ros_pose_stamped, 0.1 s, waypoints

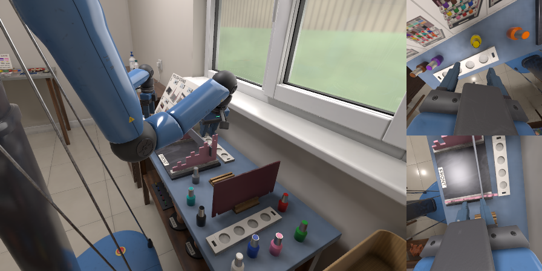R 467 4 183, 0 41 -91, 100 0 0, 28. L 364 461 104, 0 0 -100, -58 -81 0, 64. Base. Camera 112 -607 535, 43 78 -46, 88 -47 3
right_pose: {position: {x: 0.4666, y: 0.0039, z: 0.1832}, orientation: {x: -0.691, y: -0.692, z: -0.149, w: 0.146}}
right_gripper: {position: 0.0280}
left_pose: {position: {x: 0.3643, y: 0.4609, z: 0.1037}, orientation: {x: 0.952, y: -0.306, z: 0.002, w: 0.002}}
left_gripper: {position: 0.0640}
base: {forward: 0.0000, left: 0.0000, turn_left: 0.000}

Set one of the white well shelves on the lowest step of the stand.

right_pose: {position: {x: 0.4553, y: -0.0578, z: 0.1537}, orientation: {x: -0.690, y: -0.693, z: -0.147, w: 0.146}}
left_pose: {position: {x: 0.3591, y: 0.4751, z: 0.0929}, orientation: {x: 0.910, y: -0.414, z: 0.002, w: 0.003}}
base: {forward: 0.0005, left: -0.0003, turn_left: 0.000}
